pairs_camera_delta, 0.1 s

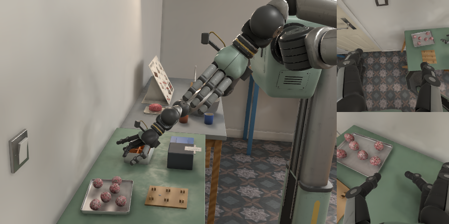R -156 184 1599, -70 71 -13, -48 -32 82, 55, tips 0 -37 145, 23 103 129, 0 35 147, -23 103 129. L 76 -37 968, -64 72 27, 19 -19 96, 126, tips 0 76 145, 23 -74 147, 0 -74 147, -23 -74 147. Base. Camera 754, 5 -95 -31

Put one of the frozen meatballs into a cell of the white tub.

R: position x=-12 y=+13 z=-31 rotation rx=-1.6 ry=-9.2 rz=-1.7 grip=+1 thumb thumb_x=+0 thumb_y=-1 thumb_z=+0 index index_x=+0 index_y=+0 index_z=+0 middle middle_x=+0 middle_y=+0 middle_z=+0 ring ring_x=+0 ring_y=+0 ring_z=+0 | L: position x=+0 y=+0 z=+0 | base forward=+0 left=+0 turn_left=+0.0
